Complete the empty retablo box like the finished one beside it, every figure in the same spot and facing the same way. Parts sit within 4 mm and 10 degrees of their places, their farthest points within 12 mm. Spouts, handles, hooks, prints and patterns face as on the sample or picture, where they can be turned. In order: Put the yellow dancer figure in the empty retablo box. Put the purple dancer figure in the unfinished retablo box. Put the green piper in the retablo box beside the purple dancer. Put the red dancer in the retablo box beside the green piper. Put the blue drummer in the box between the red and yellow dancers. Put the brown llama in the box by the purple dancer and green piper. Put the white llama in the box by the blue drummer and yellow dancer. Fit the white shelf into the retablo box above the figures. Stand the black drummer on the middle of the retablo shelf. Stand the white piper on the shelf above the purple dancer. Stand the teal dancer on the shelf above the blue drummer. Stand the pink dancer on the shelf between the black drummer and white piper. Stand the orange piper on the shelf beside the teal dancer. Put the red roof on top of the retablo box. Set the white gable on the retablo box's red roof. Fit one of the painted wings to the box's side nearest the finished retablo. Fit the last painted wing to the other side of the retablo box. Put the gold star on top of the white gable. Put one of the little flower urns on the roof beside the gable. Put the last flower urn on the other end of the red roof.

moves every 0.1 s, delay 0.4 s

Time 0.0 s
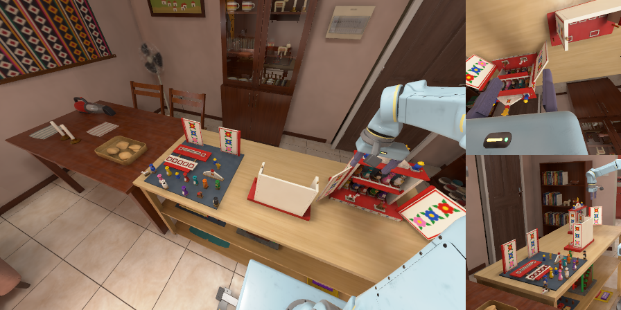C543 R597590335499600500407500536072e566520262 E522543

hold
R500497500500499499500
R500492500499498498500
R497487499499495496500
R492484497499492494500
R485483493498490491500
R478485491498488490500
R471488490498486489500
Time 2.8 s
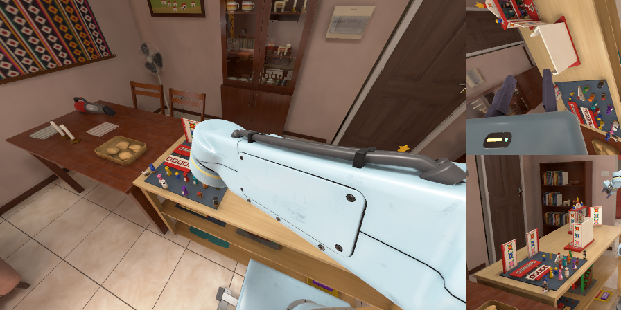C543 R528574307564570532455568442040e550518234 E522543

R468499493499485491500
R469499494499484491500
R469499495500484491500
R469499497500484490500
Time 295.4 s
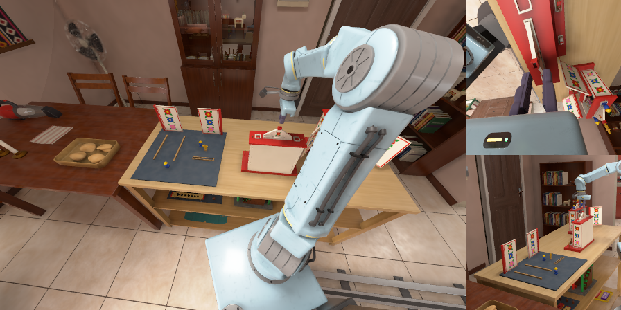C549 R550597384497600499511501599019e553522306 E481549

R491502534501507509500e501513527
R489504537502507509500e499515530
R487506539502507508500e497518532
R484507541501507508500e493520534
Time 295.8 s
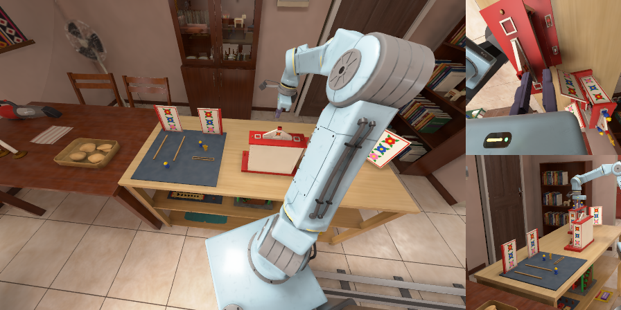C549 R547597395486599501519502598019e556526314 E481549

R481508542501507508500e489522535
R478510542501506507500e486523535
R474511541501506507500e482524534
R470512540502505506500e478526532
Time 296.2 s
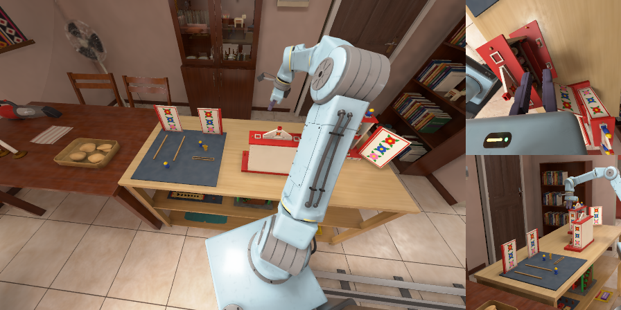C549 R542599411474596504529504596019e555532327 E481549

R466512538502504504500e475527530
R463511534502503504500e473527527
R460511531503501503500e471526524
R457511527503500502500e470527521
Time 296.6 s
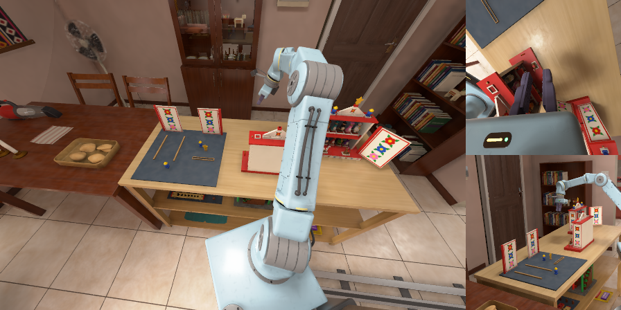C549 R531603429464593508538507592019e549543343 E481549

R454511523503499502500e470526518
R455510518503498501500e471524514
R457508513503498501500e472521510
R458507509503498501500e474519508
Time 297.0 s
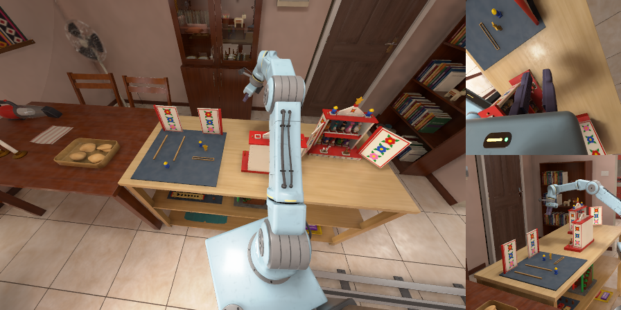C549 R514608444460591512540506591019e537555355 E481549

R462507507503497500500e477517506
R467506504502497500500e481515505
R473505502501498501500e485512503
R480503501501498501500
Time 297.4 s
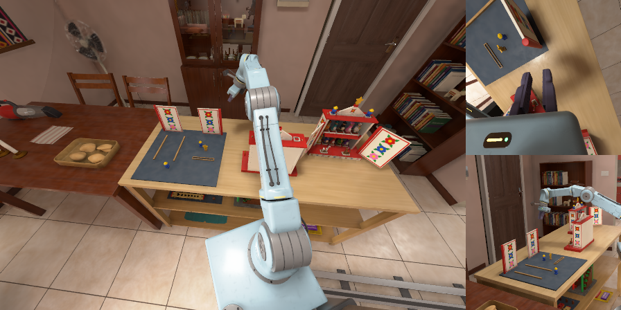C549 R494613451458589514538503593019e524566362 E481549

R487502500
hold
R499500500
hold
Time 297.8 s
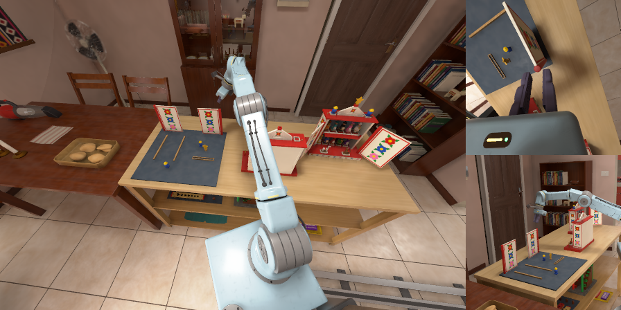C549 R481615452457589514534501594019e515573364 E481549

hold
R498504500500500499522
R494509500
R489518501
R487525502
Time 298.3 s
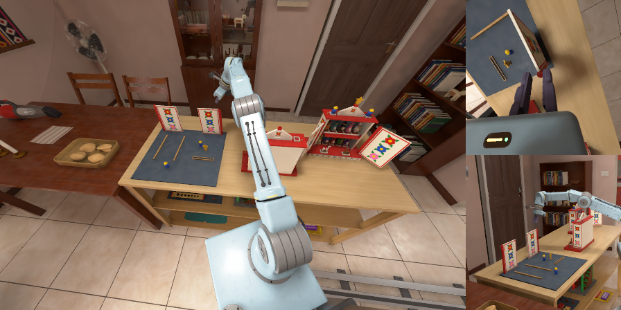C549 R478615452456589515533501594019e514575364 E481549

R486529504
R487527504
R490520502
R493513500
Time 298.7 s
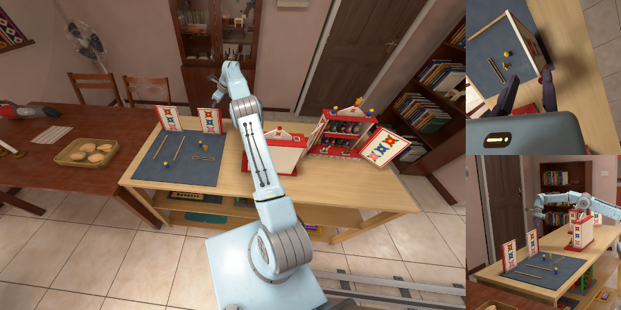C549 R475621452457589514533501594041e512576365 E481549

R495507499
R497504499
R498501498
R499501498
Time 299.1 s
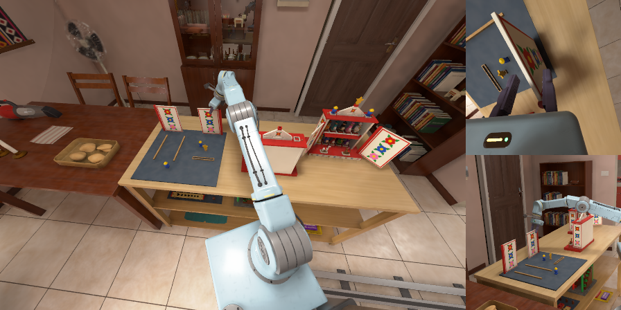C549 R470631453457589515533501594041e509582366 E481549

hold
hold
R500500500500500500460
hold
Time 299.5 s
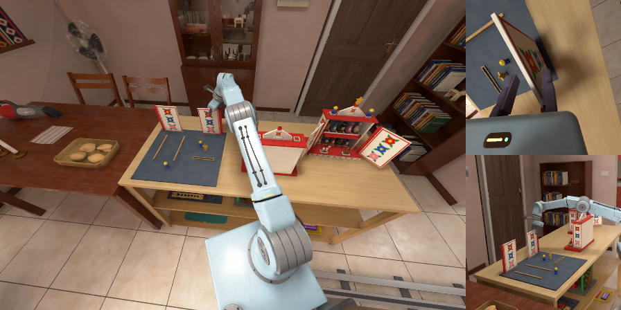C549 R469633453457589515534501594041e508582366 E481549

hold
hold
hold
hold
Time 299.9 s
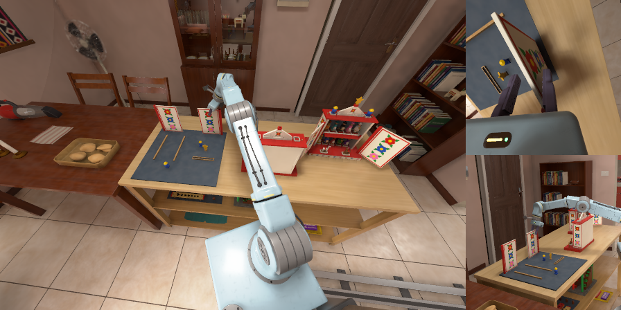C549 R469633453457589515534501594034e508581366 E481549

hold
hold
R500499500
R500496500
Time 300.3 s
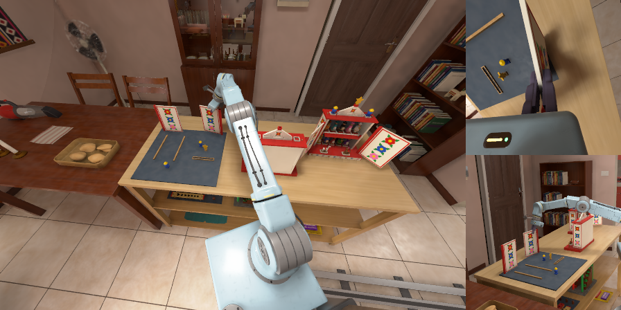C549 R469633453457589515534501594005e508581366 E481549

R500491500
R500484500
R500480500
R500479500
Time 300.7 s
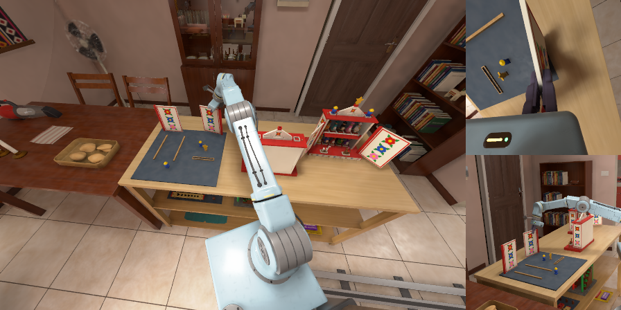C549 R469633453457589515534501594005e508581366 E481549

R501481500
R500486500
R500492500
R500497500
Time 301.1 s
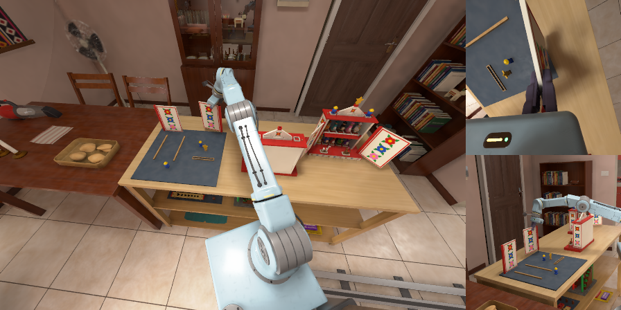C549 R469626453457589515533501594005e508581366 E481549

hold
hold
hold
R501499501
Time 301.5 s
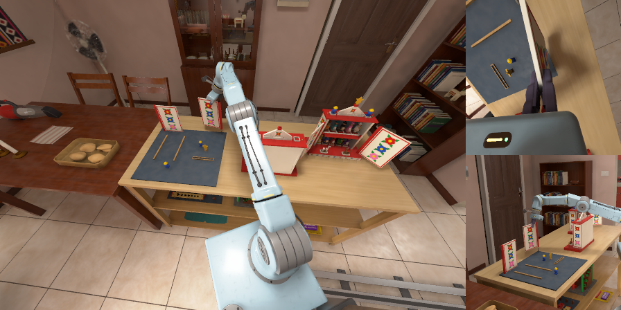C549 R469621453457589515534501594005e509581366 E481549

R503498502
R507498502500501500500
R508497501500503500500
R510496500501504500500
R511497499500504500500
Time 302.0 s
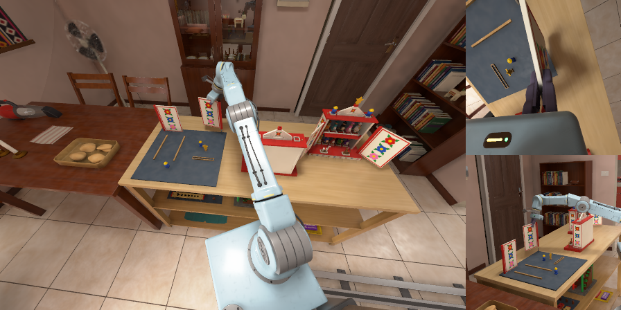C549 R469620453457589515534501594005e509582366 E481549

R514496497500505500500
R517497496500507500500
R521495494500510500500
R525496492500512500500
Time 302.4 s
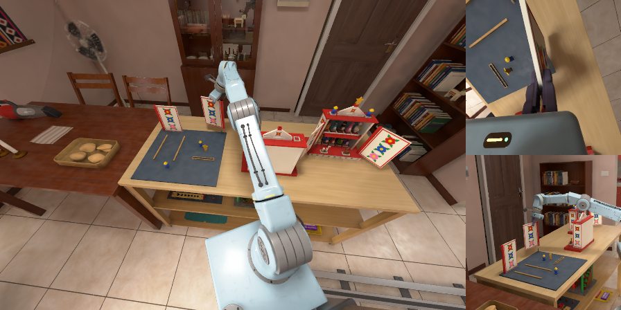C549 R473619453458589517538500593005e510579365 E481549

R530496488500514500500
R534495485500516500500
R537494484500517500500
R539495484500518500500
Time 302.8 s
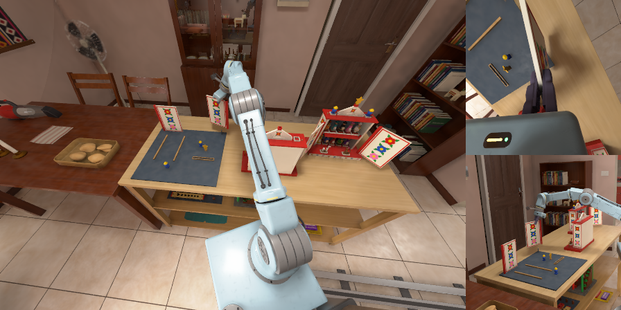C549 R481618451460589522549501587005e512568360 E481549

R539495484500518500500
R539495484500518500500
R540495483500518499500
R539496483500518499500
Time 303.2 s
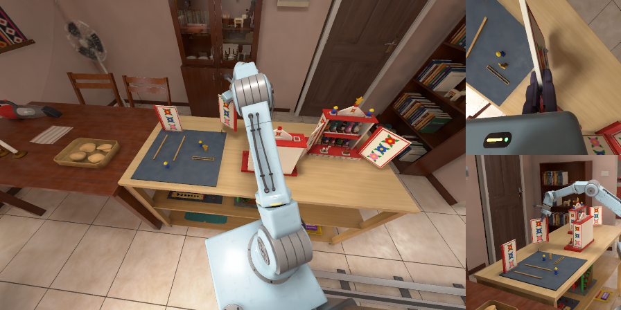C549 R496616445467589531569500572005e514554351 E481549

R538496483500518500500
R539496483500518500500
R540496483500518500500
R539497483500519500500
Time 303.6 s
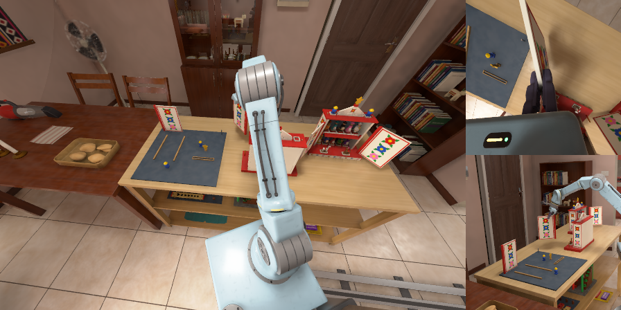C549 R514614438477589539586500551005e516544342 E481549

R539497483500518500500
R539497483500518500500
R539497483500518500500
R539498482500518500500
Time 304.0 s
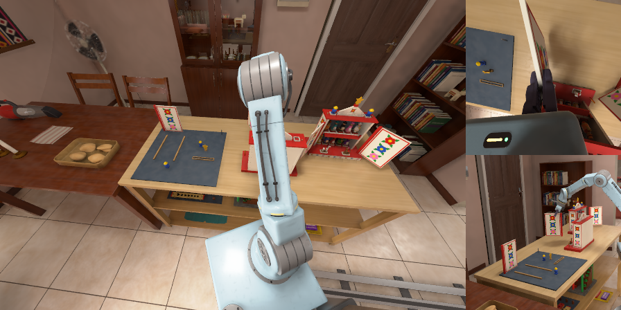C549 R532612431489589544597500525005e518538335 E481549

R540498482500518499500
R539499482500518499500
R539499482500519500500
R539500482500519500500
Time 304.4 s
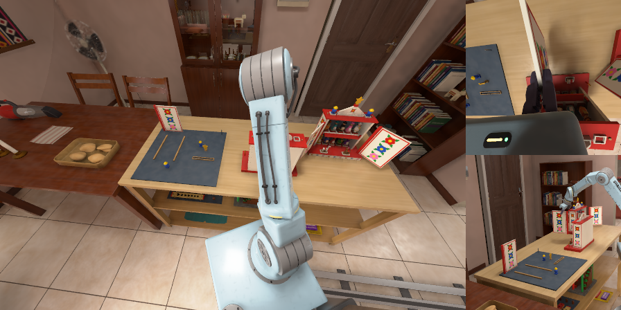C549 R549611423501589546600500497005e519535331 E481549

R540501482500518500500
R539502481500518500500
R539503481500518500500
R537504481500517499500
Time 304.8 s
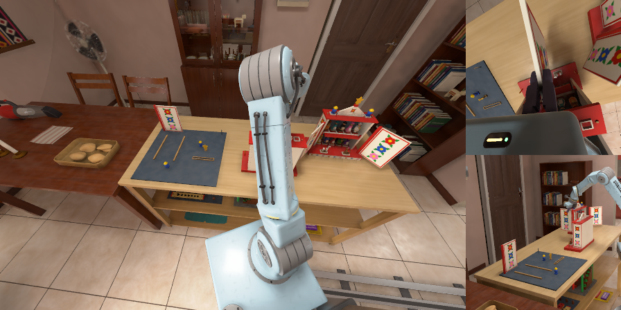C549 R567611416514589544595500469005e519534330 E481549

R533505480500515499500
R526507482500513500500
R516507486500508500500
R507507490500503500500
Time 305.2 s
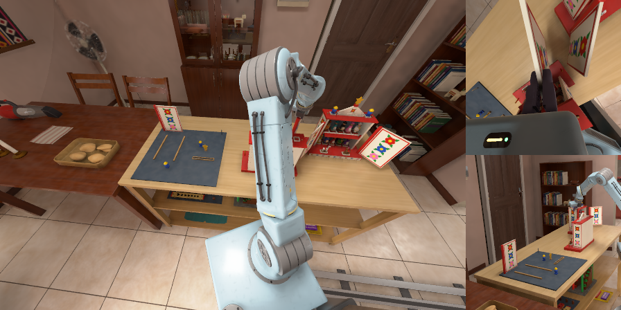C549 R584612408526589538583500444005e520535332 E481549

R502503494500501500500
R501501498
hold
hold
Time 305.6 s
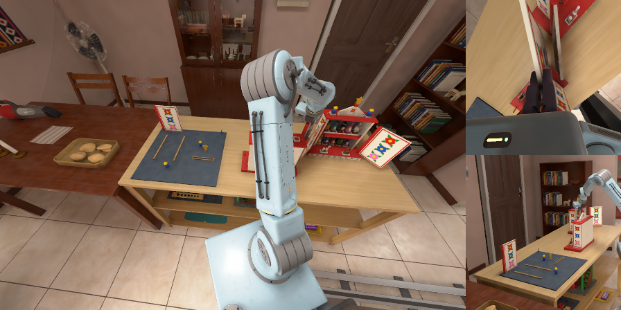C549 R594615401532589533573499432005e521537335 E481549

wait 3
R500502500
R500505501501500499500
R500506501
R499507500
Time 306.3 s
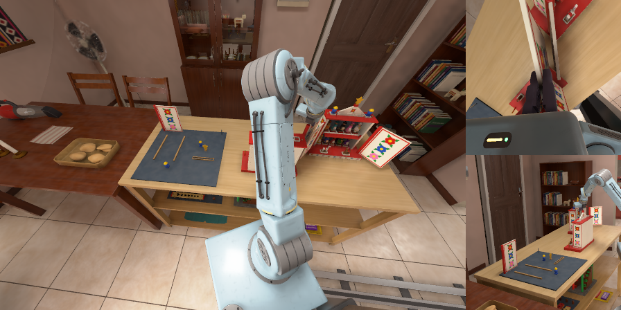C549 R594616400532589533573499431005e521537335 E481549

R499506500
R500505500
R500503500
hold
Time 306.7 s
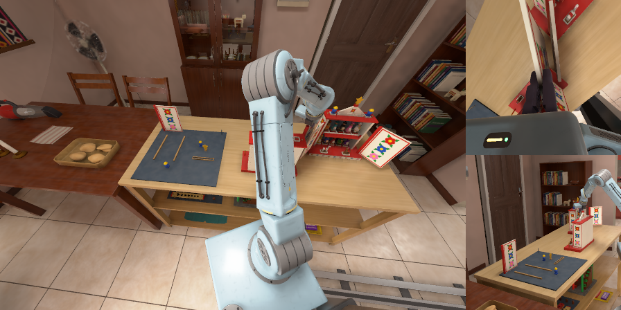C549 R594618400533588534573499431005e522537335 E481549

R500500500
hold
R500501500
R500505500
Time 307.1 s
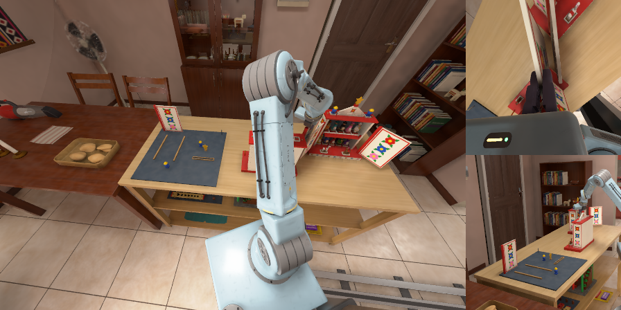C549 R594620400533588534573500431005e522537336 E481549

R500510500
R500516500
R500518500
R500516500
R500512499
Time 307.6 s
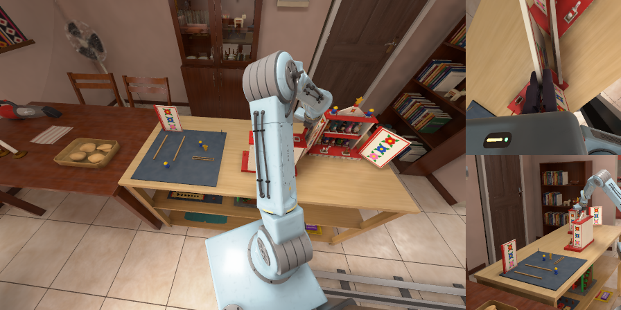C549 R594621400533588534573499431005e522538337 E481549

R500507499
R500502500
hold
hold
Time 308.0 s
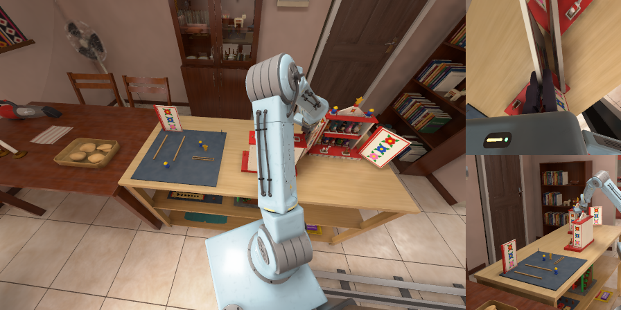C549 R594629400533588534573499431005e524540339 E481549

R500501500500500500510
R500501500500500500507
hold
hold
R499497499
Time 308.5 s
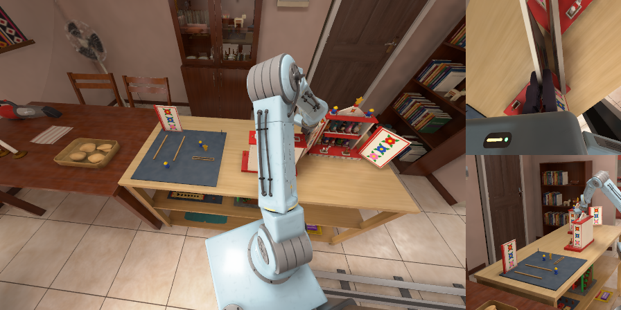C549 R594629400533588534573500431005e525540340 E481549

R499494497
R497488495
R494482493
R493481493
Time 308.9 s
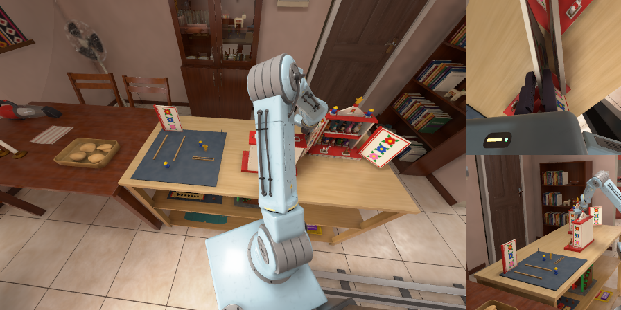C549 R594630400533588534573500431013e525540340 E481549

R495486494
R497492497
hold
hold
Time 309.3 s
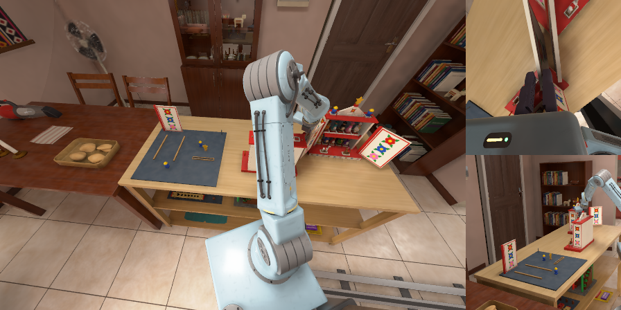C549 R592623397533588534573500431013e522537336 E481549

hold
R500498500
R500491500e502490499
R500483500e502481499
R501477499e500477499
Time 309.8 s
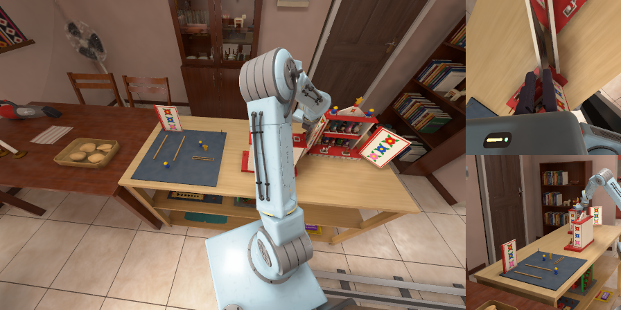C549 R591621396533588534573500431013e520536333 E481549

R500476500e499478499
R500477500e499479499
R500481500e500480501
R500489500e502484502
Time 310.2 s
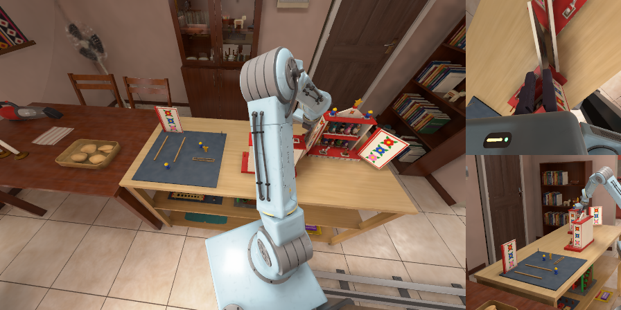C549 R591620396533588534573500431013e520535333 E481549

hold
hold
hold
hold
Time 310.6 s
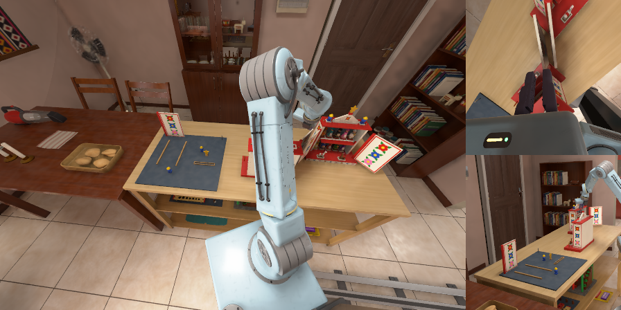C549 R591619396533588534573500431013e520535333 E481549

hold
R494499502501499500500
R487498503501497500500
R477497504501494499500
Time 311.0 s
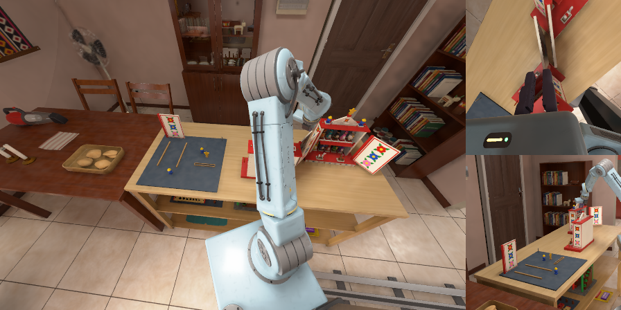C549 R591621396533588534573500431013e521535333 E481549

R469497506502491498500
R464498507502489498500
R466500506502489498500
R473500504502492499500
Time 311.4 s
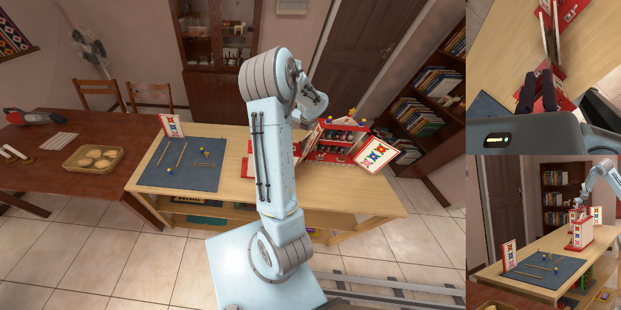C549 R587620397532588536575500434013e520535332 E481549

R480500503501494499500
R479500504501493499500
R472501505501492499500
R462501508502489499500
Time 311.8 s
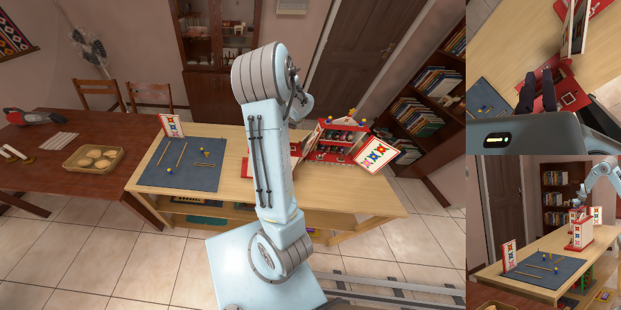C549 R573620399528586543584500446013e516531325 E481549

R453501511503486498523
R449502513504484498500
R449503513504484499500
R456502513503487500500
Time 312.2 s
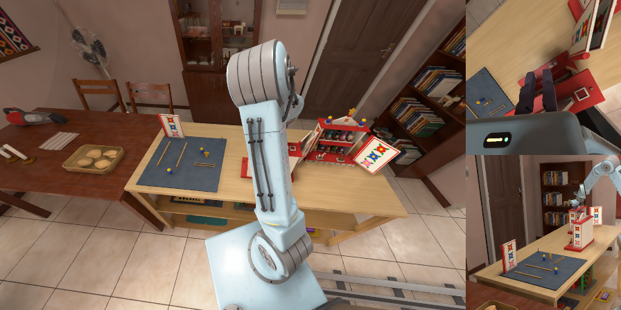C549 R561620401524584548590499456013e513530321 E481549

R463502511502489500500
R474502509501492499500
R482501507501494500500
R479502507502494500500
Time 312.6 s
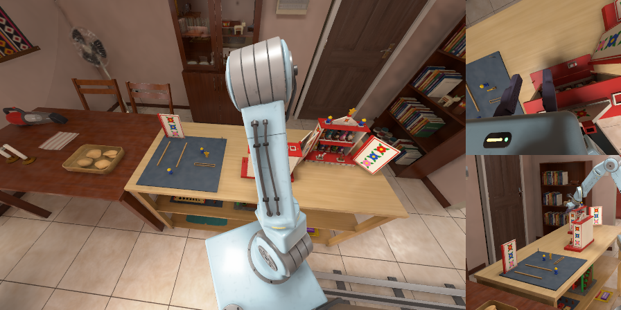C549 R539621406514581557598499478036e513528317 E481549

R474502509502492500500
R463503513502489500500
R455504517503487501500
R450505519504486501500
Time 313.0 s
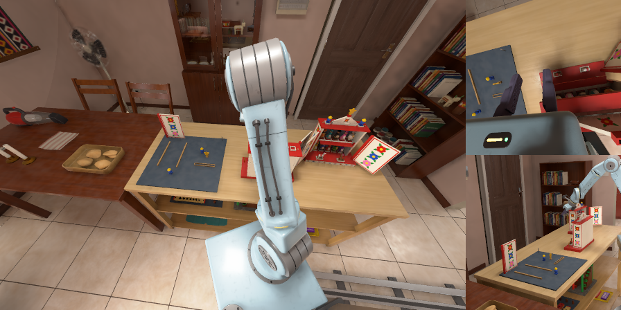C549 R528622410507580560599499489036e512528318 E481549

R450505519504485501500
R453505518504486501500
R459504516503488501500
R469503512502491501500
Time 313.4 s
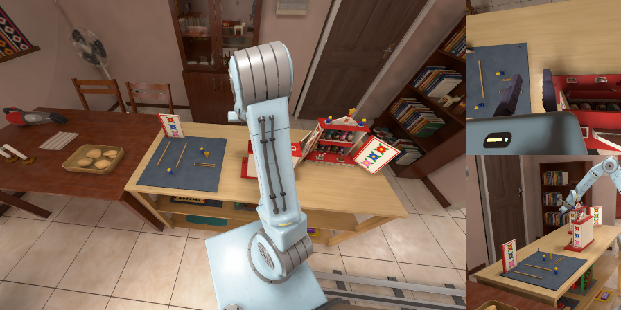C549 R511623416497577563600499507036e514530321 E481549

R478501509502494501500
R481501508502494501500
R478502509502494501500
R469504513502492502500
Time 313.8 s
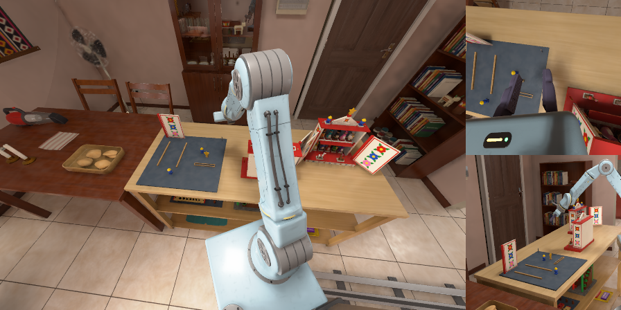C549 R491625423483574565597499526036e516534329 E481549

R460505517503489502500
R454506520504487503500
R450506521504486503500
R449506522504486503500
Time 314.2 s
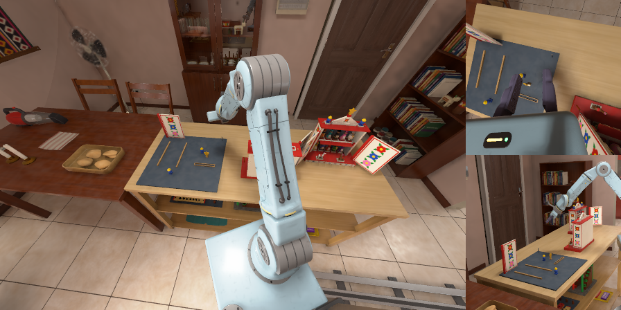C549 R482626427476572565594500534036e516537334 E481549

R448507521505486504500
R449507522505487504500
R451507523504487504500e488538525
R448508522504487504500
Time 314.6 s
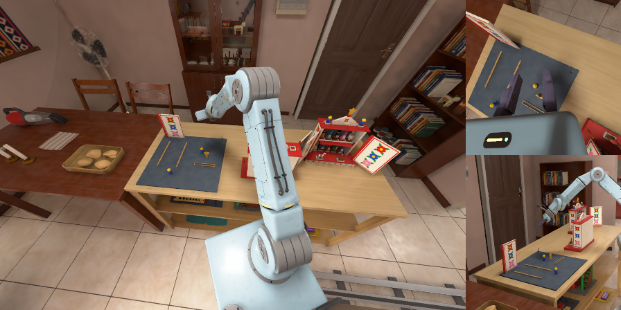C549 R461629436461567563585501552036e515546344 E481549

R453509523504488504500
R458510520504490504500
R464511518503492504500
R474510514503494503500
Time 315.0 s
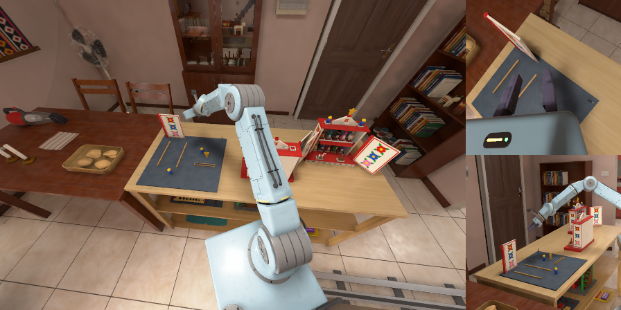C549 R438632445445561557573502568036e510561355 E481549

R482509510502496501500
R489505506
R494503503500499501500
R498501501
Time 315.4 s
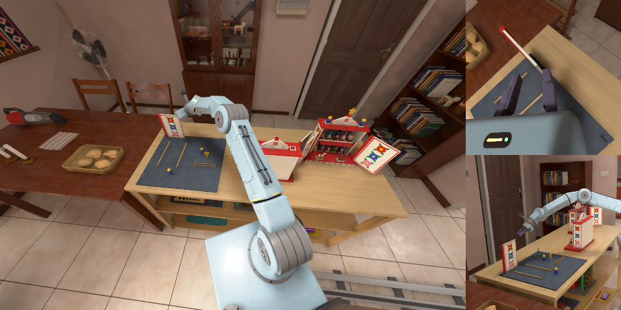C549 R421637453434555551563503578036e500581363 E481549

R500501501
hold
hold
hold
